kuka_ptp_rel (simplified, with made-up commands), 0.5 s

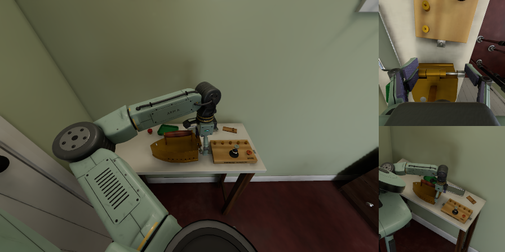R joints -78 101 77 120 -106 -96 18, 613 116 77, 0 0 -100, -87 -48 0, 99. Torso joints 603. Base. Camera 234 31 520, 70 28 -66, 37 -93 0

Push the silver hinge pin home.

PTP_REL {A1 0.39, A2 0.12, A3 -0.32, A4 -1.30, A5 0.22, A6 -0.33, A7 0.88}
GRIP(77.9)
